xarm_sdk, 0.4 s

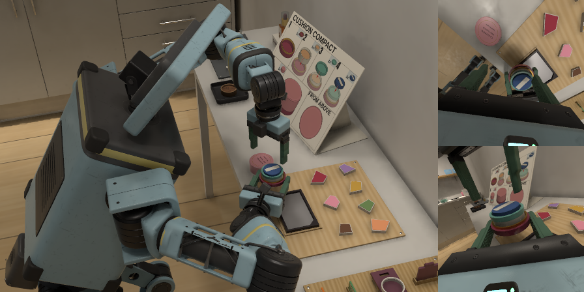R 456 -36 80, 57 82 0, 82 -57 -1, 70. L 457 6 141, 1 0 -100, 54 -84 1, 94. Base. Camera 74 -1259 1196, 15 77 -61, 97 -23 -5
right.set_servo_cartesian([456.4, -35.9, 79.7, -88.6, -89.2, -36.0])
right.set_gripper_position(544)
left.set_servo_cartesian([456.9, 5.6, 141.3, 179.6, -0.3, 32.8])
left.set_gripper_position(730)
base.move(0.0, 0.0, 0.0)

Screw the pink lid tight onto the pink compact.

right.set_servo_cartesian([456.5, -35.7, 79.6, -88.0, -89.2, -36.7])
right.set_gripper_position(470)
left.set_servo_cartesian([463.1, 86.7, 104.5, 179.7, -0.3, 39.2])
